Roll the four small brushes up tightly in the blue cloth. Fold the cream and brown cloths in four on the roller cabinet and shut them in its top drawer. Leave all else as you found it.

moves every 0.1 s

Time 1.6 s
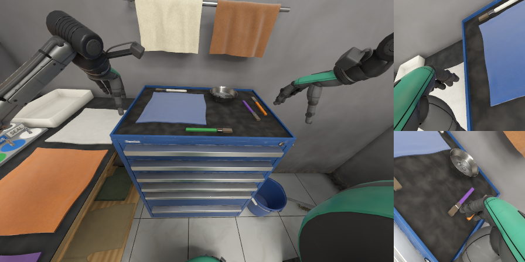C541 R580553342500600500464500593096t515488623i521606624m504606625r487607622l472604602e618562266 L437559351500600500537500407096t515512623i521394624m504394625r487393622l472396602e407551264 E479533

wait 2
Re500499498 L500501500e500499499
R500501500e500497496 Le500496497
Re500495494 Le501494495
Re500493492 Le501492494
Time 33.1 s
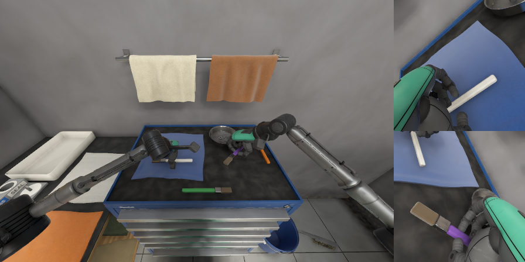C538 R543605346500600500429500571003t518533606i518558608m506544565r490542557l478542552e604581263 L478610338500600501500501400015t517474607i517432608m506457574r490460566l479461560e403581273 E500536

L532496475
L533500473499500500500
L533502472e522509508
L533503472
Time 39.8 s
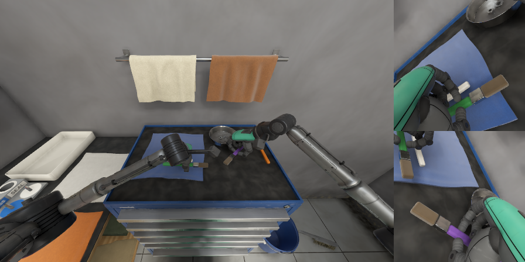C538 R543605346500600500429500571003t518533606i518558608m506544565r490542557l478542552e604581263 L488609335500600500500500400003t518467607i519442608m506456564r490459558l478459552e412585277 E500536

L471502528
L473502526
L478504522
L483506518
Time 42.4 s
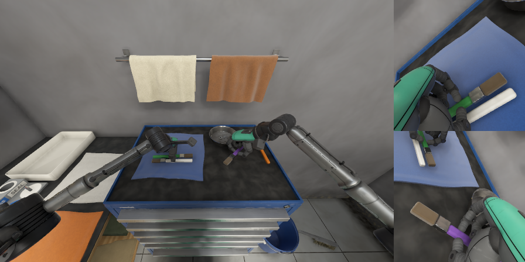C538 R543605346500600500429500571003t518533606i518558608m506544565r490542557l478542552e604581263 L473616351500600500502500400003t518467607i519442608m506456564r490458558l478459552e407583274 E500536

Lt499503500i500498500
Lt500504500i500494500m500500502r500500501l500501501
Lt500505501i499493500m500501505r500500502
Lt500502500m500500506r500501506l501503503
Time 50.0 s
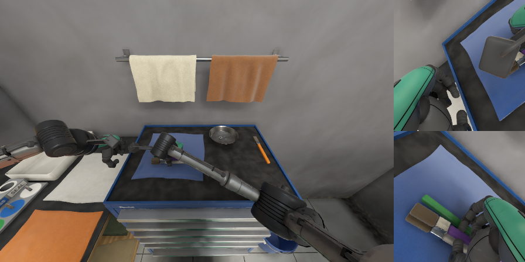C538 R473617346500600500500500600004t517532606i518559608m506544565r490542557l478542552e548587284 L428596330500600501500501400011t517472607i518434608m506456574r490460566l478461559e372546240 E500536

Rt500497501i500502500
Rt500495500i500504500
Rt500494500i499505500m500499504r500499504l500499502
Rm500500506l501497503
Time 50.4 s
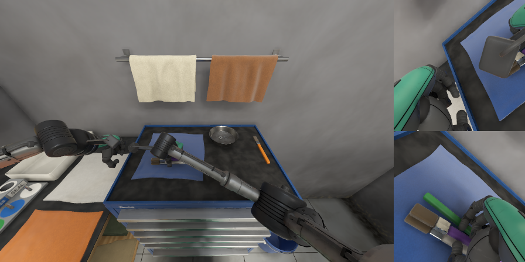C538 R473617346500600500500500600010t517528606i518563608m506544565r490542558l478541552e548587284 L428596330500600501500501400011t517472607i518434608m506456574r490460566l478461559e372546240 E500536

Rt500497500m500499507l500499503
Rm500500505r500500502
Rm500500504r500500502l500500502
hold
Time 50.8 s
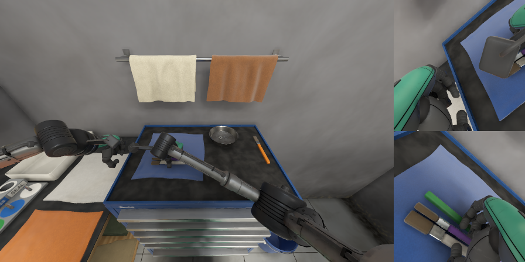C538 R473617346500600500500500600014t517525606i517565608m506543573r490541562l478540556e548587284 L428596330500600501500501400011t517472607i518434608m506456574r490460566l478461559e372546240 E500536

Rr500500502
Rt501501500r500500502l501500502
Rr500500502
Rr500500502
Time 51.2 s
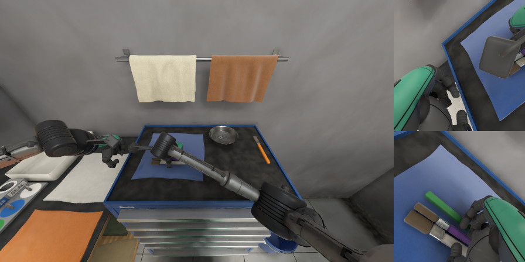C538 R473617346500600500500500600013t518526606i517565608m506543574r490541564l479539558e548587284 L428596330500600501500501400011t517472607i518434608m506456574r490460566l478461559e372546240 E500536

Rt500501501l500500501
hold
hold
Rt500501500
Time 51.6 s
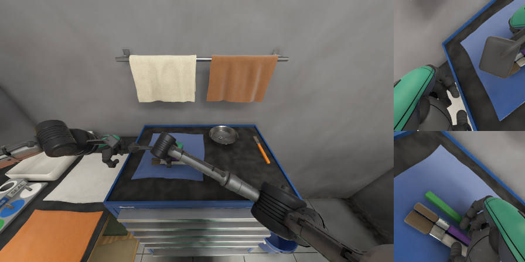C538 R473617346500600500500500600013t518527607i517565608m506543574r490541566l478539559e548587284 L428596330500600501500501400011t517472607i518434608m506456574r490460566l478461559e372546240 E500536

R500498500t500499500i500502500
R500493500t500498500
R502487500t499498500
R505484500t499500500
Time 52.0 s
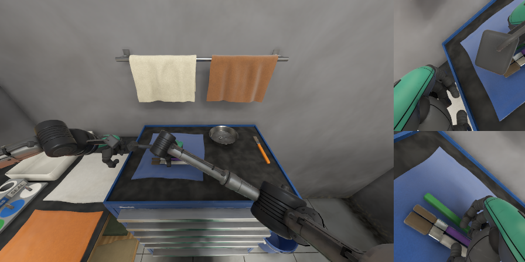C538 R473615346500600500500500600015t517525607i517567608m506544574r490541566l478539559e548586285 L428596330500600501500501400011t517472607i518434608m506456574r490460566l478461559e372546240 E500536

R512484501500499501500t500501500
R522485502500493500500
R533486502500488500500
R540486503500485500500
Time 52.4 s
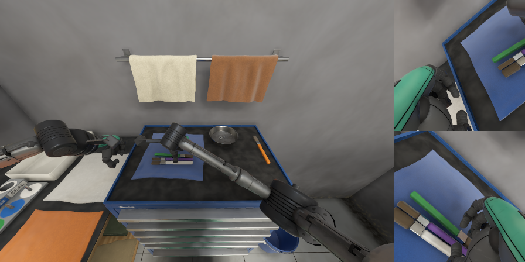C538 R481609346500600500492500600014t517526607i517567608m506544574r490541566l478539559e556586285 L428596330500600501500501400011t517472607i518434608m506456574r490460566l478461559e372546240 E500536

R544487504500485500500
R546489504499484499500
R546491504499484500500
R545493505500483500500e545492490
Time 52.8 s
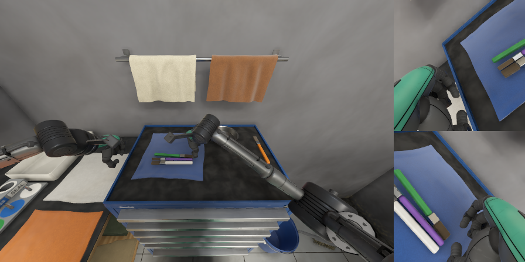C538 R499604348500600500470500595014t517526607i517567608m506544574r490541566l478539559e574586282 L428596330500600501500501400011t517472607i518434608m506456574r490460566l478461559e372546240 E500536

R545495506500482500500
R545496507500482500500
R545497507499482500500
R545498506499482500500
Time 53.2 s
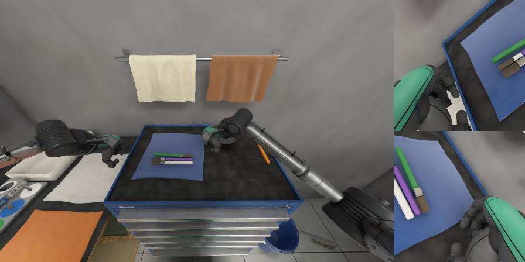C538 R517602350499600500447499585014t517526607i517567608m506544574r490541566l478539559e590581277 L428596330500600501500501400011t517472607i518434608m506456574r490460566l478461559e372546240 E500536

R545498506500482500500
R546497507500482500500
R546497507500482500500
R546497507499482499500
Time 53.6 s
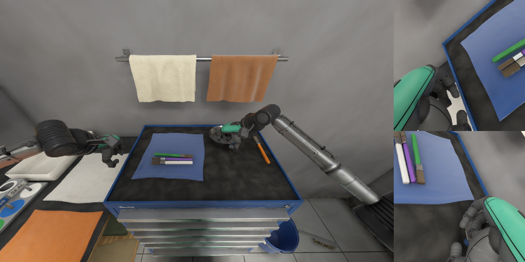C538 R535600353499600501427499569014t517526607i517567608m506544574r490541566l478539559e601577272 L428596330500600501500501400011t517472607i518434608m506456574r490460566l478461559e372546240 E500536

R545498506499482499500
R544497507500482500500
R542500508500482500500
R539504510500482500500
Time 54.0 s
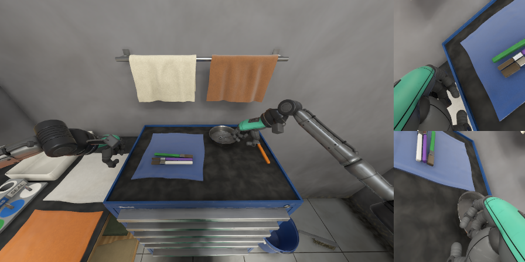C538 R553600355499600500413499549014t517526607i517567608m506544574r490541566l478539559e604573271 L428596330500600501500501400011t517472607i518434608m506456574r490460566l478461559e372546240 E500536

R536508512500482499500
R532512513500483499500
R530515515500483499500
R528516515500483499500
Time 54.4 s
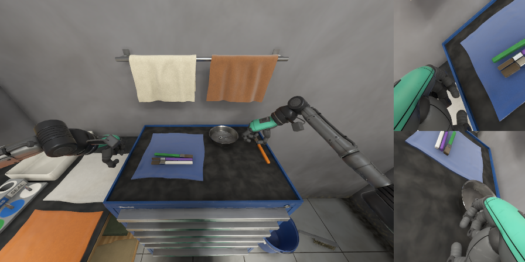C538 R566604360499600500403499526014t517526607i517567608m506544574r490541566l478539559e601570277 L428596330500600501500501400011t517472607i518434608m506456574r490460566l478461559e372546240 E500536

R528516516500483499500
R528516515500483499500
R525514514500485499500
R516509508500491499500
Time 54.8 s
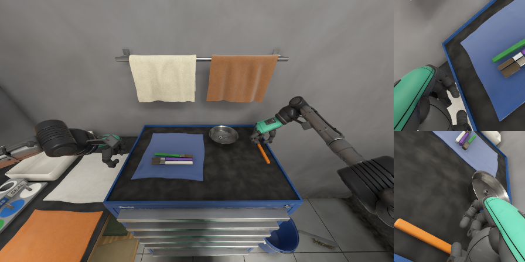C538 R577611366499600500400499503014t517526607i517567608m506544574r490541566l478539559e592563288 L428596330500600501500501400011t517472607i518434608m506456574r490460566l478461559e372546240 E500536

hold
hold
hold
hold
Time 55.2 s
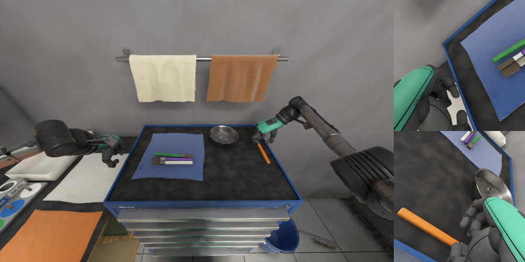C538 R579612367499600500400499500014t517526607i517567608m506544574r490541566l478539559e590561290 L428596330500600501500501400011t517472607i518434608m506456574r490460566l478461559e372546240 E500536

R500503501
R500508501
R500512501500500499500
R500513500
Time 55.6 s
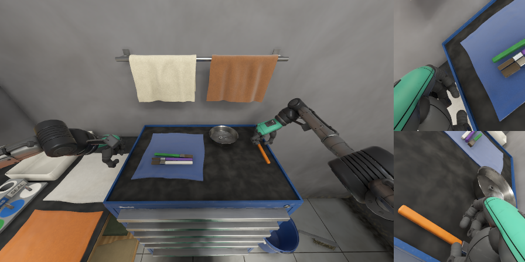C538 R579614367500600500400500501014t517526607i517567608m506544574r490541566l478539559e589562290 L428596330500600501500501400011t517472607i518434608m506456574r490460566l478461559e372546240 E500536

R501513500
R501513500501500500500
R500510500
hold
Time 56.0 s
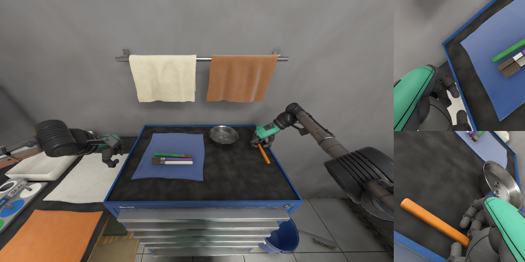C538 R579619367500600501400500501014t518526607i517567608m506544574r490541566l478539559e587562291 L428596330500600501500501400011t517472607i518434608m506456574r490460566l478461559e372546240 E500536

hold
R501502500
R501501500
hold
hold
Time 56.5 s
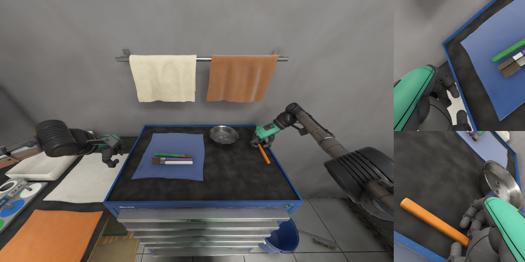C538 R579619367500600501400500501014t518526606i517567608m506544574r490541566l478539559e587562291 L428596330500600501500501400011t517472607i518434608m506456574r490460566l478461559e372546240 E500536

Rt499500499
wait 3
Rt500503501i500497500
Rt500504501i500495500
hold
Rt500504500i501495500
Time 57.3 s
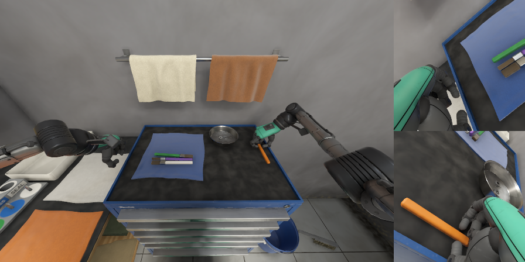C538 R579619367500600501400500501010t517529607i518563608m506544574r490541566l478539559e587562291 L428596330500600501500501400011t517472607i518434608m506456574r490460566l478461559e372546240 E500536

Ri501495500
Ri500495500
Rt500503500i500495500
Rt500504500i500495500
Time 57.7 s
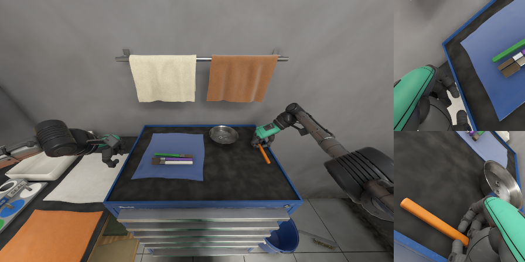C538 R579619367500600501400500501004t517532607i518558609m506544574r490541566l478539559e587562291 L428596330500600501500501400011t517472607i518434608m506456574r490460566l478461559e372546240 E500536

Rt500500499i500499499
Rt501502498i501497498m500500499r500500499
Rt501503497i501496497m500500497r500500497l501500497
Rt501504498
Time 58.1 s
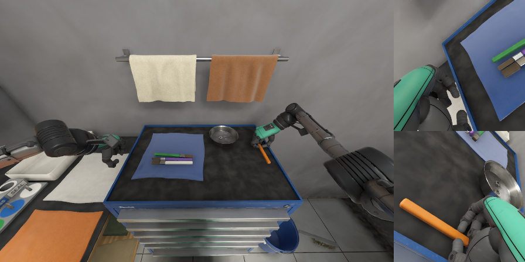C538 R579619367500600501400500501003t518533606i519558608m506544572r490541564l479539558e587563291 L428596330500600501500501400011t517472607i518434608m506456574r490460566l478461559e372546240 E500536

Rm500500497r500500497
R500501500i501495498m500500497r500500497l501500498
Rm500500497l500500498
hold
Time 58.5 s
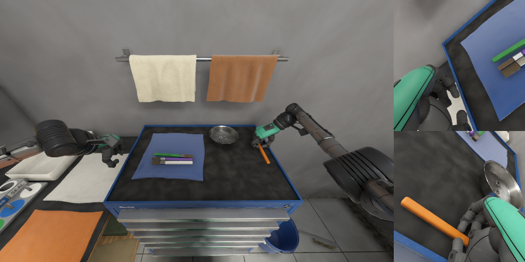C538 R579619367500600501400500501002t518533606i519558608m506544569r490540561l479539555e587562291 L428596330500600501500501400011t517472607i518434608m506456574r490460566l478461559e372546240 E500536

Rt500502499m500500497r500501497l500501498
hold
hold
Rm500501498r500501499l500501499
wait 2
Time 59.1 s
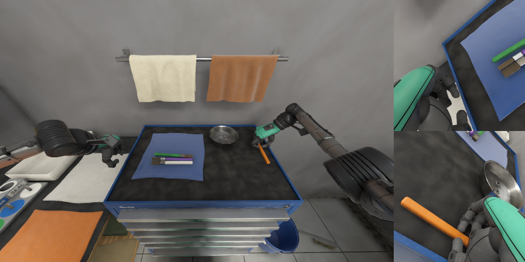C538 R579619367500600501400500501003t518533606i519558608m506545565r490542558l478541552e587562291 L428596330500600501500501400011t517472607i518434608m506456574r490460566l478461559e372546240 E500536

R500497500
R500493499
R500490499
R500490499
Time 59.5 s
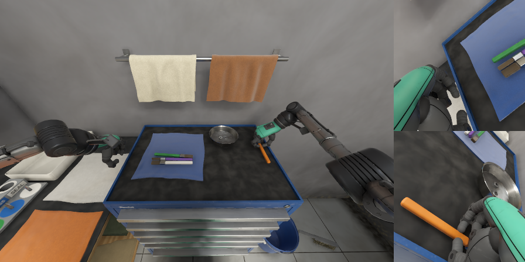C538 R579617367500600501400500501003t518533606i519558608m506545565r490542558l478541552e588563290 L428596330500600501500501400011t517472607i518434608m506456574r490460566l478461559e372546240 E500536

R499488499499500500500
R498486498
R495482496500502500500
R493479493500504500500
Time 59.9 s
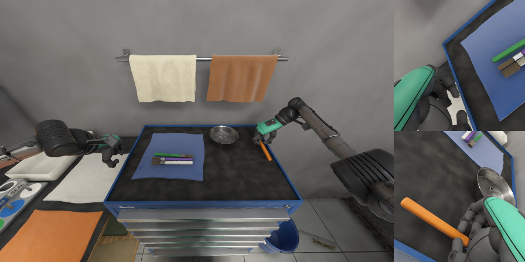C538 R578612366500600500400500501003t518533606i519558608m506545565r490542558l478541552e591563288 L428596330500600501500501400011t517472607i518434608m506456574r490460566l478461559e372546240 E500536

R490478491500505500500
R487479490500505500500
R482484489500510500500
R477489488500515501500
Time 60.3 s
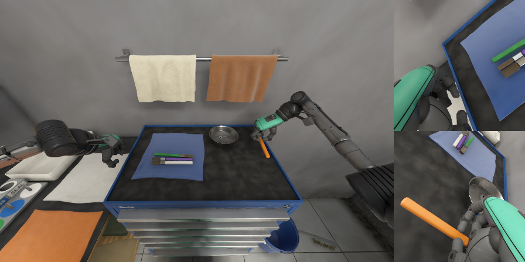C538 R573603363501600500401501510003t518533606i519558608m506545565r490542558l478541552e597566282 L428596330500600501500501400011t517472607i518434608m506456574r490460566l478461559e372546240 E500536

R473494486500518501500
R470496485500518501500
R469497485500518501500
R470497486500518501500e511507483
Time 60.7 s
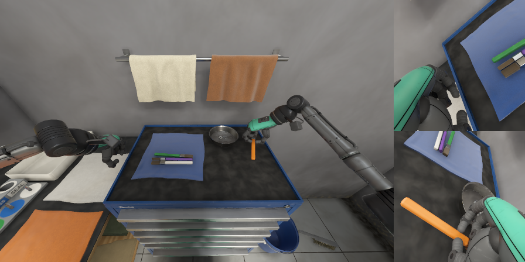C538 R561602357501600500406501535003t518533606i519558608m506545565r490542558l478541552e603572274 L428596330500600501500501400011t517472607i518434608m506456574r490460566l478461559e372546240 E500536

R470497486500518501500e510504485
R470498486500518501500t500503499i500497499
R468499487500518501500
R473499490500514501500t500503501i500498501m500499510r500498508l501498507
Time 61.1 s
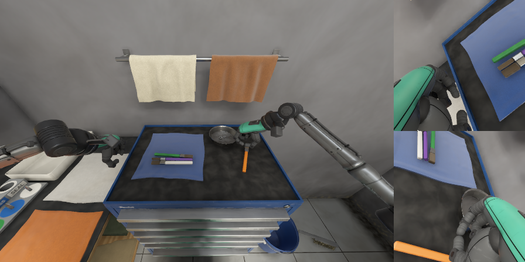C538 R549601352501600500418501557000t518536605i519552606m506545565r490542558l478541552e606574269 L428596330500600501500501400011t517472607i518434608m506456574r490460566l478461559e372546240 E500536

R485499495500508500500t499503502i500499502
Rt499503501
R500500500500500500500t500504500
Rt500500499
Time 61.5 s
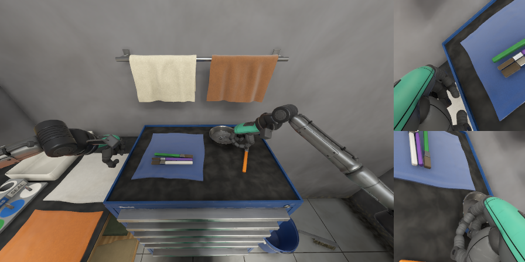C538 R545601351501600500422501563000t517539607i519552608m507544574r490540566l479539559e605575268 L428596330500600501500501400011t517472607i518434608m506456574r490460566l478461559e372546240 E500536

R503502501500498500500t500500499i500499499
R510510503500493500500t500496500i499504499
R517517505500488500500t500491501i498512500
R521521506500485500500t500489499i498515500
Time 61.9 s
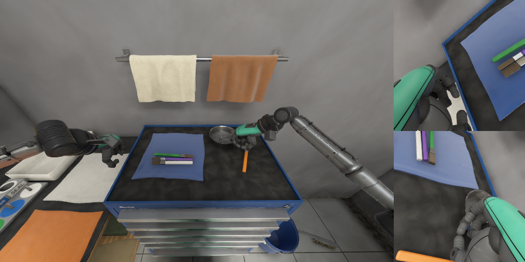C538 R549604352501600500417501556000t517536606i519556608m507544575r490540566l479539559e606575268 L428596330500600501500501400011t517472607i518434608m506456574r490460566l478461559e372546240 E500536

R522521507500484500500t500490500i499512500
R520519507500485501500t500494500
R516514505500487501500
R510513503500492500500
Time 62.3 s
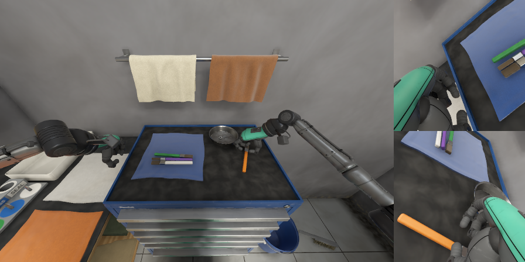C538 R557612354499600500407500538015t517526606i518568608m506544575r490540566l479539559e604576269 L428596330500600501500501400011t517472607i518434608m506456574r490460566l478461559e372546240 E500536

R505515502
R502518501
R501516500
R500510500
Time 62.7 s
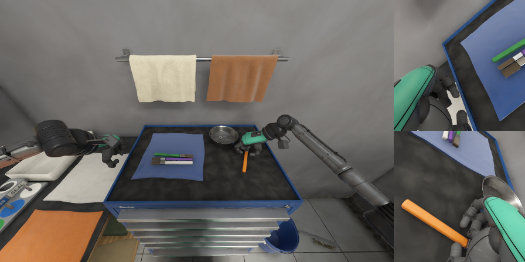C538 R558618355500600500406500535015t517526606i518568608m506544575r490540566l479539559e602577270 L428596330500600501500501400011t517472607i518434608m506456574r490460566l478461559e372546240 E500536

R500505500
hold
R500501500
R500501500
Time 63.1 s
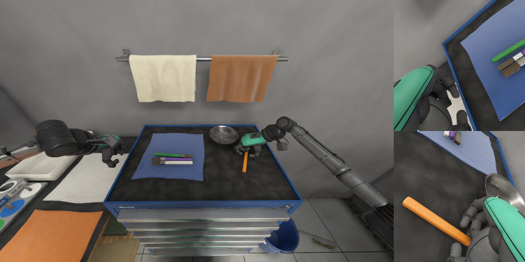C538 R558620355500600500406500535015t517526606i518568608m506544575r490540566l479539559e602578269 L428596330500600501500501400011t517472607i518434608m506456574r490460566l478461559e372546240 E500536

hold
R500501499
hold
R500501500i499501500
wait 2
R500501500
Ri499501501
hold
Rt499499500
hold
Rt500501500i500500501
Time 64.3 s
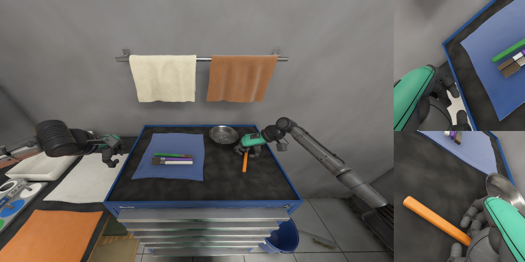C538 R558620355500600500406500535016t517525606i517568607m506544575r490540566l479539559e602578269 L428596330500600501500501400011t517472607i518434608m506456574r490460566l478461559e372546240 E500536

Rt500505500i500496501
Rt501505500
Ri501495500
Rt501502500i501495500
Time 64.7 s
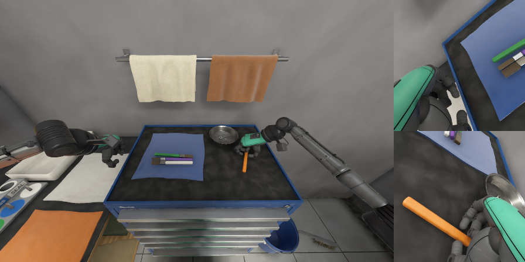C538 R558620355500600500406500535009t517530606i518564607m506544575r490540566l479539559e602578269 L428596330500600501500501400011t517472607i518434608m506456574r490460566l478461559e372546240 E500536

Ri500495500
Rt500502500i500496501
Rt499503500i500496501
Rt500503500i501496500
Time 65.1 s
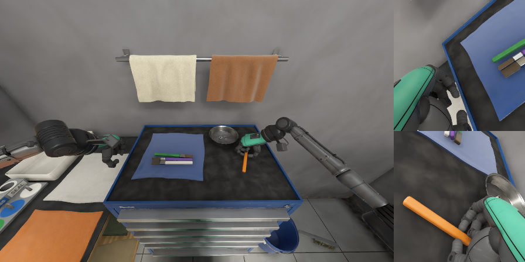C538 R558620355500600500406500535005t518532606i518560608m507544575r490540566l479539559e602578269 L428596330500600501500501400011t517472607i518434608m506456574r490460566l478461559e372546240 E500536

R501501500i500498500
Rt500501499i500498499m500500499
Rt500502498i500497498m500500497r500500497l500500497
hold
